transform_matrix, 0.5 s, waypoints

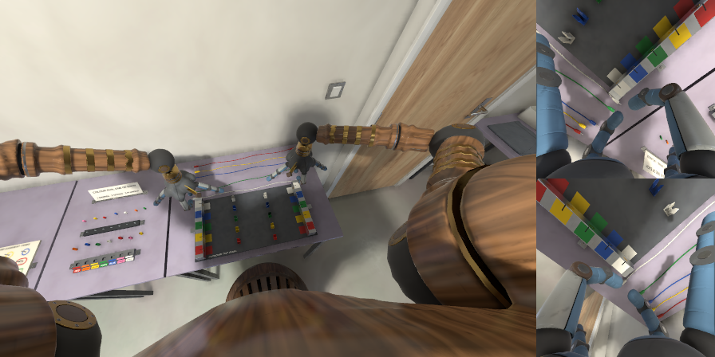R 564 -260 982, -1 0 -100, 100 1 -1, 19, tips 0 -20 163, 145 0 159, 0 19 162, -144 0 159. L 544 256 981, -1 0 -100, -100 -2 1, 19, tips 0 20 163, 145 0 159, 0 -19 162, -146 0 157. Base. Camera 106 -15 1754, 52 -11 -85, -21 -98 0
right matrix: -0.007 1.000 -0.006 0.564 1.000 0.007 0.002 -0.260 0.002 -0.006 -1.000 0.982; gripper: 0.019; thumb: 0.000 -0.020 0.163; index: 0.145 0.000 0.159; middle: 0.000 0.019 0.162; ring: -0.144 0.000 0.159
left matrix: 0.017 -1.000 -0.008 0.544 -1.000 -0.017 0.001 0.256 -0.001 0.008 -1.000 0.981; gripper: 0.019; thumb: 0.000 0.020 0.163; index: 0.145 0.000 0.159; middle: 0.000 -0.019 0.162; ring: -0.146 0.000 0.157
base: 0.000 0.000 0.000

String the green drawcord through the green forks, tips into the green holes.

right matrix: -0.024 1.000 -0.001 0.688 1.000 0.024 -0.001 -0.317 0.000 -0.001 -1.000 0.905; gripper: 0.020; index: 0.146 0.000 0.158; middle: 0.000 0.019 0.163; ring: -0.147 0.000 0.157
left matrix: 0.044 -0.999 -0.004 0.643 -0.999 -0.044 0.002 0.307 -0.002 0.004 -1.000 0.904; gripper: 0.020; index: 0.147 0.000 0.157; middle: 0.000 -0.020 0.162
